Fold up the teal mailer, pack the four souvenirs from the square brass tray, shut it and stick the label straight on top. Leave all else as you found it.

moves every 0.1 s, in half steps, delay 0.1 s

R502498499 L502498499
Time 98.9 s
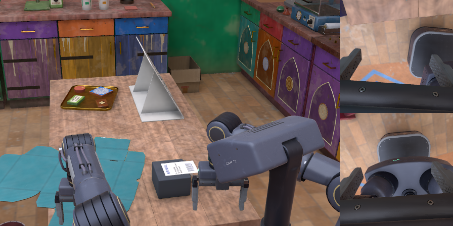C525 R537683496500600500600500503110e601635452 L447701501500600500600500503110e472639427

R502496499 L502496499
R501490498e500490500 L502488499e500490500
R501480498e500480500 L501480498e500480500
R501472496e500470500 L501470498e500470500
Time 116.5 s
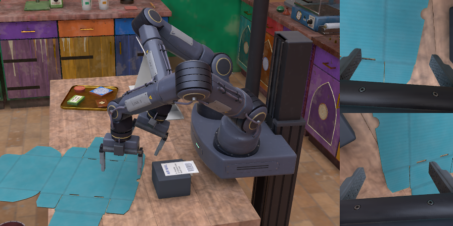C525 R480704608463593504408463510095e484607668 L465709576497600500599503489110e519609535

R511542497500500500461 L501540502
R507540498 L501540502
R502532501 L502534501
R499526502 L501526502
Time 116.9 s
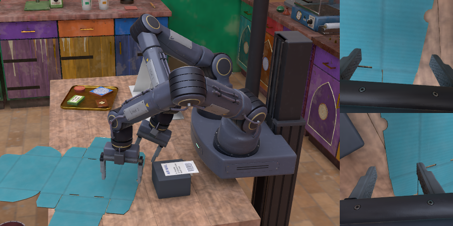C525 R482713607463593505408463510056e482611663 L465718576497600500599503489110e516613535

R499514502e492516500 L501512502
L501502502
L501498502
hold
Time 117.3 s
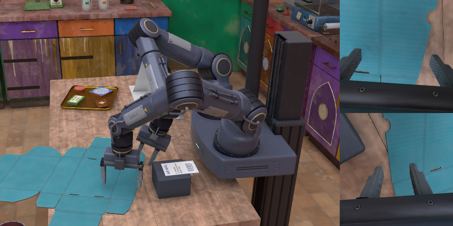C525 R482716607463593505408463510042e481614662 L465721576497600500599503489110e514615535

L501500502
R499502502 L501512502500502500500
R497504503 L501526504500502500496
R497508503 L501532504
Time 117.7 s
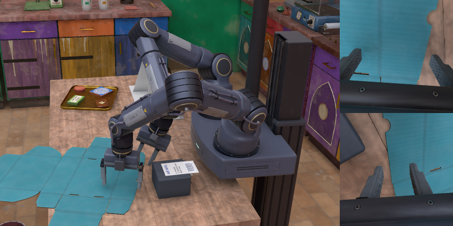C525 R482716607463593504408463510042e481614662 L465722576497600500599503489110e514616535

R497510503 L501526502499500498500e484526498
R497510503 L501516502
R497510503 L504516501499500496496
R495510503 L504518501
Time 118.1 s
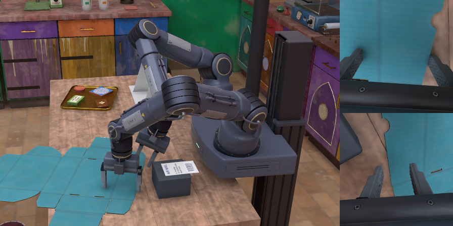C525 R481719607463593504408463510042e480615661 L465726577497600500599503488104e511619535

R495510503
R496510501
R498510501 L504518501500500494496
R497508503
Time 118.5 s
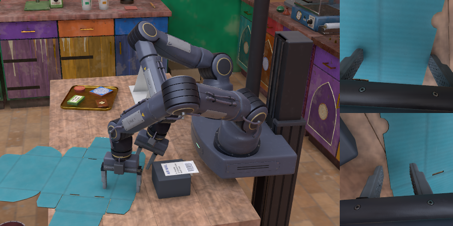C525 R480721607463593504408463510042e480617661 L465726577497600500599503488104e511619535

R497508503 L506516500499498489500
R498508501 L506512500499498481500
R495506503 L506510500497500474506
R484504504 L506508500498500470500
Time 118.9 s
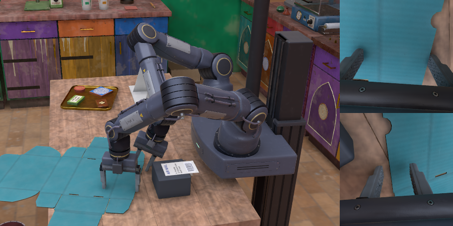C525 R479723607463593504408463510042e479618661 L464726577501600500599499488103e510620535

R476504504 L508508500498500470500
R479504502 L508512500498500477500
L510516501498500485506
hold
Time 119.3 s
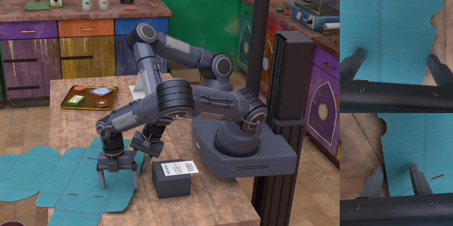C525 R476724608464593504407463510042e478619662 L464724577511599499599489488102e507622537

hold
R493500502 L509516498498500483510
R489494501 L508514500498500479505
R489488501 L511512499497500472500
R493480502499500502480 L511508499497500466500
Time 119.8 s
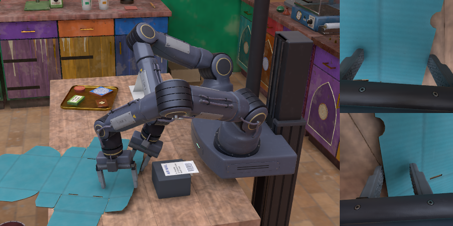C525 R474724608463593504408463510042e478619663 L464724577515599498598485488102e506623538

R491476502499500504500 L509508498494500461500
R489472501 L506508500493500463500
R489474501501500504500 L509512498497500472500
R489476501500500506500e502490509
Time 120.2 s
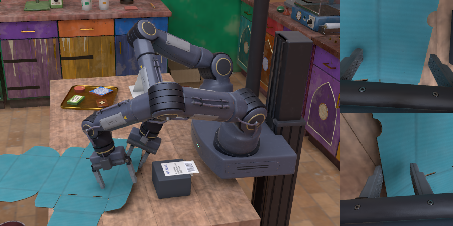C525 R473720608462592504408462510042e479616664 L463721577532595496594468489105e501627542

R484480500
R477486500
R474494497
R475500493499502502477
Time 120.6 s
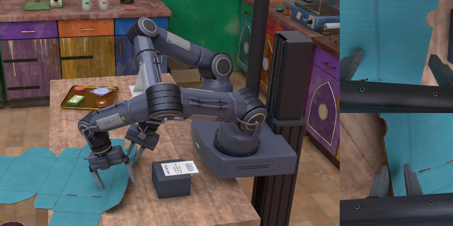C525 R471716609460592505409460510023e479614666 L462721577533594496594466490107e500628543

R483502495
hold
hold
L520514501500502485460
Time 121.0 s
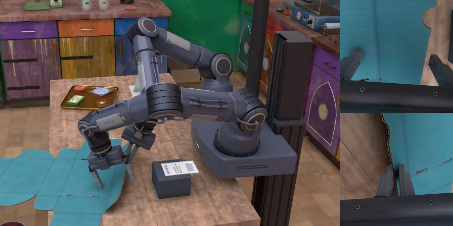C525 R467715608459591505409459510008e479615666 L462721577533594496594467490107e500627543

L521490499501502488460
L519460497503502497460
L515436490507502519500e555446465
L505426481514498547460
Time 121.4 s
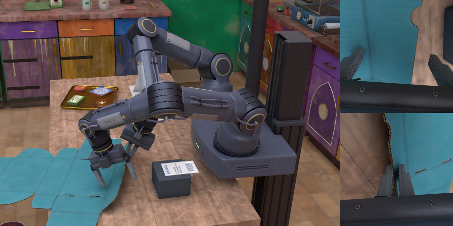C525 R466715608458591506410458510008e479615666 L464718576535594497593465489098e502625542

L509436461517496559460
L513456443517496560460
L519482422516496556460
L526498405516494554460
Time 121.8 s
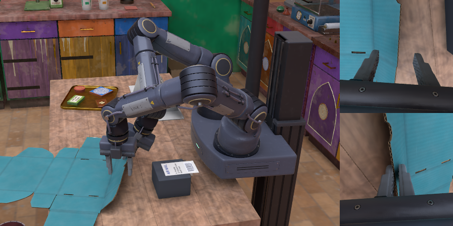C525 R466715608458590506410457510007e479615666 L465705569497600508599504489047e526608530

L524506413513496545467
L518506432509496536500e586512465
L510504461505498520500e550516476
hold
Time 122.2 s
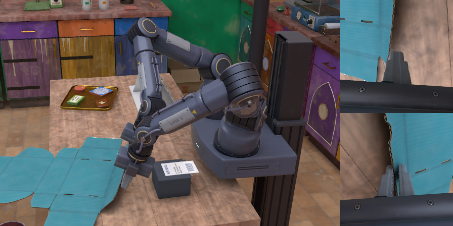C525 R466715608458590506410457510007e479615666 L470705552466593516594535494000e551605521

hold
L499498502
hold
L490502514498500493500
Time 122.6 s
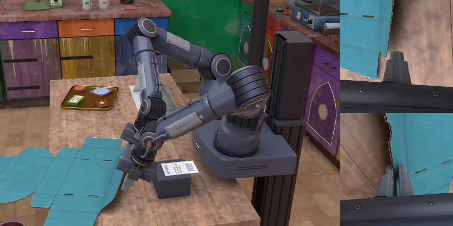C525 R466715608458591506410457510007e479615666 L470706549461591517591540495000e554606520

L472506536494500484500
L450510561488498474500
L435512578485498465500
L426512588484500460500
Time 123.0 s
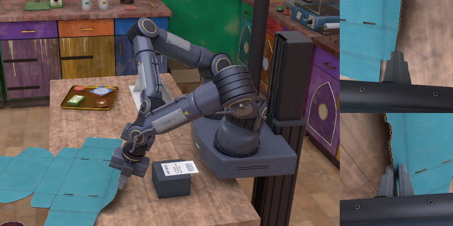C525 R466715608458590506410457510007e479615666 L465707555471595513595530494000e541607523

L426512590484500458500
L436534582485500465500
L454566564490500477500e394576562
L472578542493500488500e427574540
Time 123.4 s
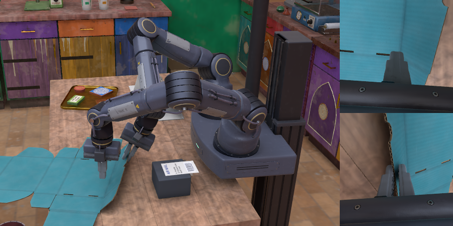C525 R466715608458591506410458510007e480615665 L449712573499600502600501493000e510617537

R504506499497500497511 L488568522
L498546508
L501530502
R499502504495496495500 L502520501
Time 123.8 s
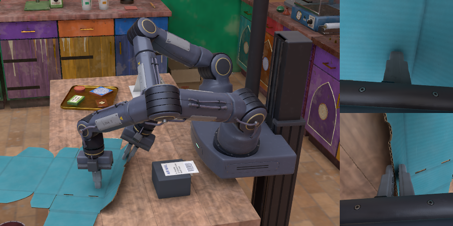C525 R466716608457590506410457510007e480615665 L445726579505600499600495493000e500629543

R489498511497492497500 L502522501
R478500513499492498500 L504522499501500498500
R473504509
R470508502 L509522498
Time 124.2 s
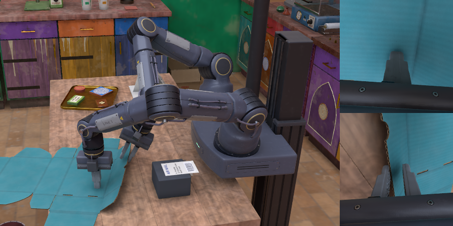C525 R465716609460591503409459506019e478615668 L444726579504600500600496493000e499629543

R474512497499502502481
R480512497
hold
hold
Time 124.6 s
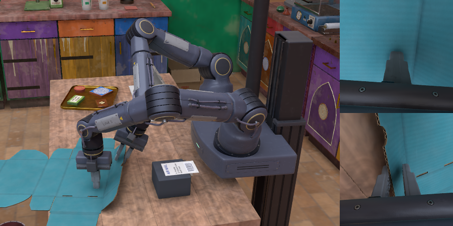C525 R461718609460592503409460507013e477617669 L444726579503600500600497494000e499629543

R502506499501500498500
R504508499
hold
L513502499
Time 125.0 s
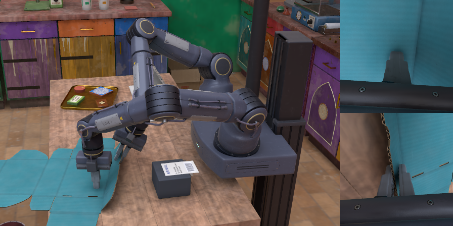C525 R459717609457590503410457505007e478616668 L444726579504600499600496494000e499629543

L513472499
L525434492504502499500
L545404481509500505500
L562408461511500513500
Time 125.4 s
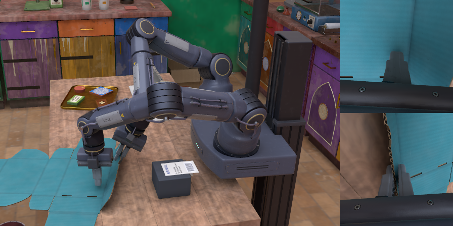C525 R459717609457590504410457505006e478616668 L446720578505600501600495493000e502624542

L569426444513498522500e619430435
L562458426514498533500
L552488408513496543500
L544504408512494547500
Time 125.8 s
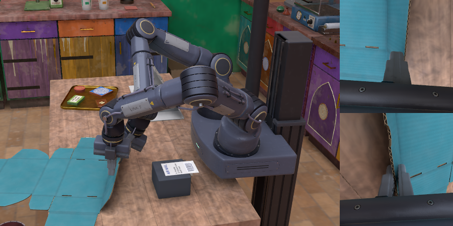C525 R459717609457590504410456505006e478616668 L459705566488599509599512494000e527609529

L535506425510496540500
L524504450505498526500
L509500482
hold
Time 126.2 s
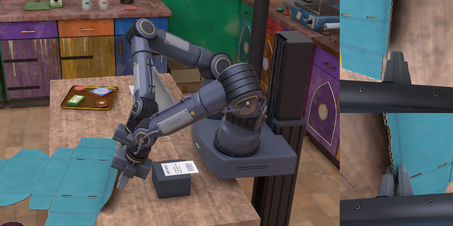C525 R459717609457590504410456505006e478616668 L467706550461591515592539498000e549605522

L499498502500500500500
hold
hold
R505506503 L504500509500498500500
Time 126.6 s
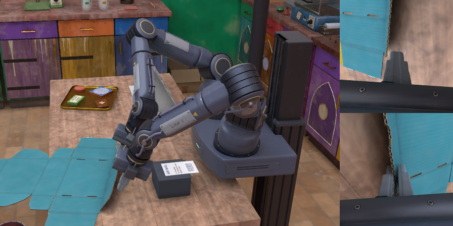C525 R459717609457590504410456505005e478616668 L467706549460591516592540499000e550605522

R503498503 L509500521500496500500
R506494510496500493500 L515498535500494500500
R506498522497496495500 L519498545500492500500
R507500537497494497500 L521498551500490500500
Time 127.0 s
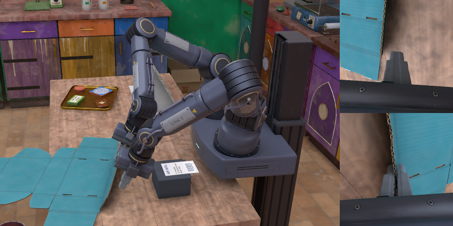C525 R459716609458591504410458505003e478615669 L468706552460591515592540501000e548603524

R506500547497492497500e495492548 L521498551500490500500e478470535
R506500553499490498500 L519498551500490500500
R507500552499490498500 L520500549500492500500
R506500553499490498500 L520500549500492500500
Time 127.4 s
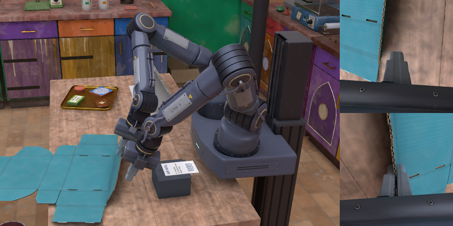C525 R460716618458591500409458500003e478613678 L472706564459590512591540508000e544595532

R506500553501490498500 L522500549500490500500
R506500555501490498500 L521500551500488500500
R506500555499490498500 L521500551500490500500
R506500547499492498500 L517498546500492500500
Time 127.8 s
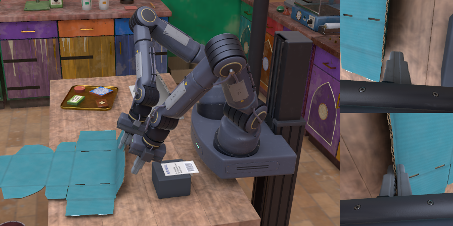C525 R461716629459591497409459492003e479609688 L477706574458590509590540514000e539592538

R504500538501494498500 L515498537500492500500
R503502526501496498500 L510500523
L505500512
hold
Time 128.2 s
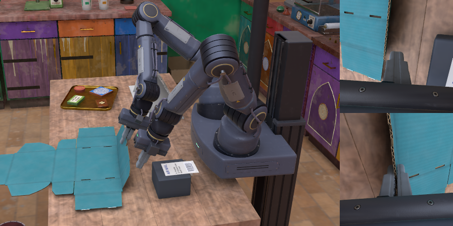C525 R461716637459591495410459487003e481606695 L479706582458590507590540518000e536593539

R502500501
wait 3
R502502501
L502498501
hold
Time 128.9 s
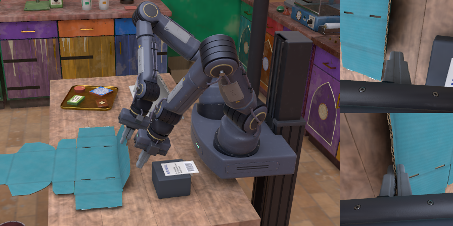C525 R461716638459591495410459487003e481606695 L480706582458590507590540518000e536593539

hold
L500504500
R504500501499498498500 L492524500500498500500
Re497506512 L478546498
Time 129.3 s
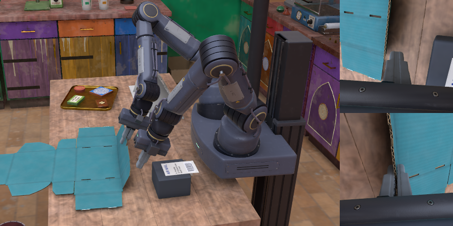C525 R461716638459591495410459487003e481606695 L479707582458590507590540518000e536593539

L458546493
R502500501 L441534490
L430504500
R504500501498498499500 L427480516
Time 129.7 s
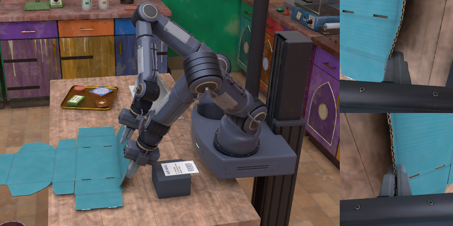C525 R461716638459591495410459487003e481607696 L469716580458591507590540519000e526603535

L433470542499498502500
L446478562
L467488576
L486496583
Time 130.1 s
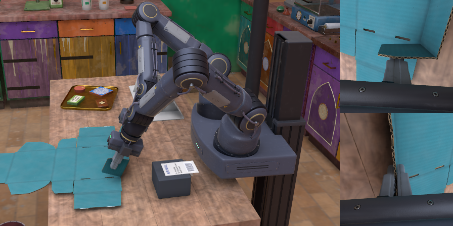C525 R461716638459591495410458487003e481607696 L456711590458590506589540520000e518603542

R502500499499498498500 L510506577e458518532
L525512567e464520526
L528512543
L518508524
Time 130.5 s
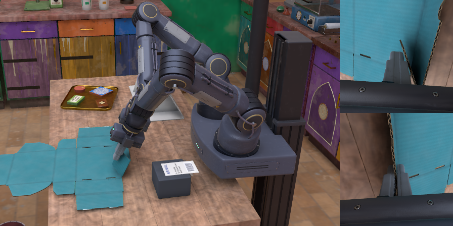C525 R461716638459591494410459485003e481607696 L458713605458590506589540520000e509606549

L496498499
L473486476
R502498501497500497500 L451474452
R501496502495500497500 L437468435501502498500
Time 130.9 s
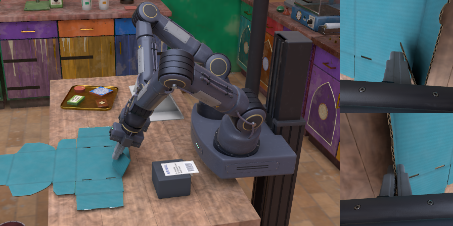C525 R461716638459591494410459486003e481607696 L455711603458590506589540520000e509606550

R501494502492500498500 L429476425508504492500e522522448
R503494503492500498500 L426490420516504486500e514558427
R501494502492500498500 L428508420524508480500e501594421
R501494504490500497500 L430516423528510474500e487618432
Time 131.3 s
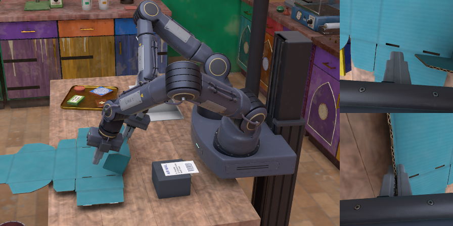C525 R461715638460591491410459487003e482606699 L440708587465593514592532521000e513611539

L431520425530510475500
R501498502493500496500 L435518433527510476500
L442524439524510480500
L449534451521508483500
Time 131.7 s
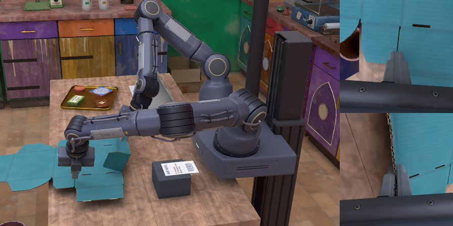C525 R461714639460591487410459489003e483605702 L425712571485592536598509518000e509635530

L467546468514504487500
L485556488505502495500
L495546505500500500500
L497524518
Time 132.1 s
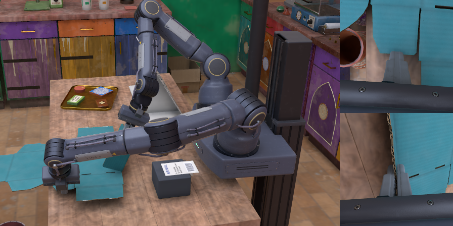C525 R461714639460591488410459489003e483605702 L419723566493589545599500515000e500651536

R504500499 L498496524
L498474524
L498456524
L497444528
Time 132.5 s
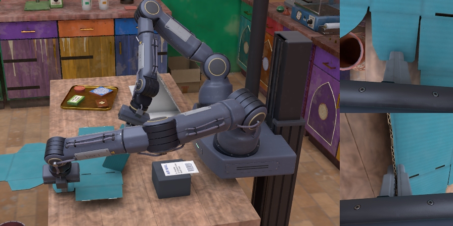C525 R461714639460591488409459489003e483605702 L418721570493589544599500516000e499651538

L496442538
L494444554496500499500e487470524
L492462568490500499500e478474535
L491486580486500498500e467482551
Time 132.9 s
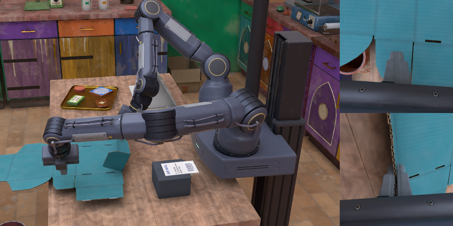C525 R461714639460591487409459489003e483605702 L417710580493590542599500516000e498644540

L489512580478500496500e463492567
L491534572472500495500
L494544554472500497500
L497540532478500498500
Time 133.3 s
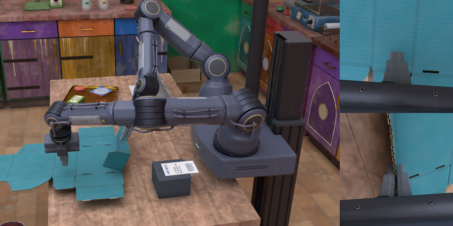C525 R461714639460591487409459489003e483605702 L415713594496596529599499516000e490641553

L500526515486500498500
L501510502
hold
L502500499
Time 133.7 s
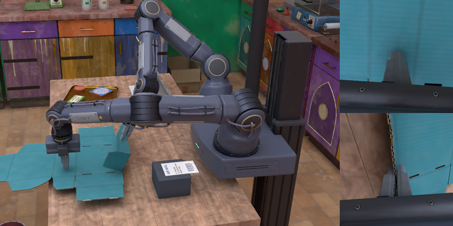C525 R461714639460591487409459489003e483605702 L414719599497598518599500516000e487643561

hold
hold
L505482474
L511470445502500501500
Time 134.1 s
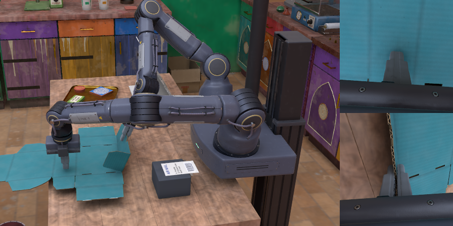C525 R461714639460591487409459489003e483605702 L414719598497598518599500515000e487643561

L515470413512500503500
L519480398520500503500
L519488383528500503500
L518500395532500505500e541544424
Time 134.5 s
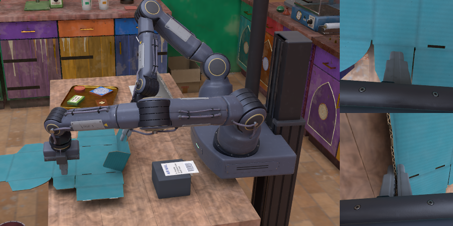C525 R461714639460591487410459489003e483605702 L417714579496596528599500516000e493640548

L514522417528500505500
L511544451518500503500
L505552489508500500500
L499548510502500501500
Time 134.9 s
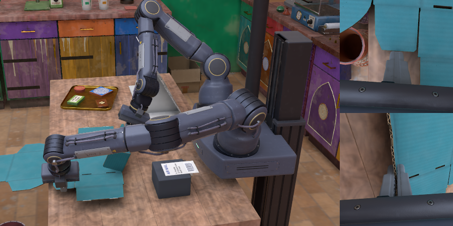C525 R461714639460591487409459489003e483605702 L419720564493590544599500516000e500649536

L498528524
L499506527
L498482524
L499466527
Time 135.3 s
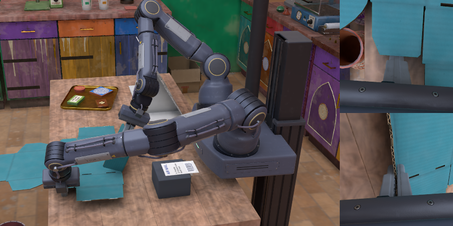C525 R461714640461591488409460489003e483605702 L419725567493590544599500516000e499653537

L499452533
L499444541
L497440555
L496446567496502499500
